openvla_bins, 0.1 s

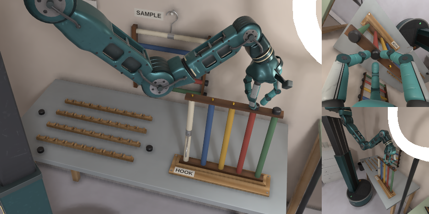R 287 -19 1091, -2 76 64, -100 -3 0, 26, tips 0 -21 152, 18 11 152, -18 11 152. Base. Camera 1759, 2 -76 -64

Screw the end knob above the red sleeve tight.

128 130 130 128 128 128 35 128 131 128 126 127 128 129 127 128 128 128 128
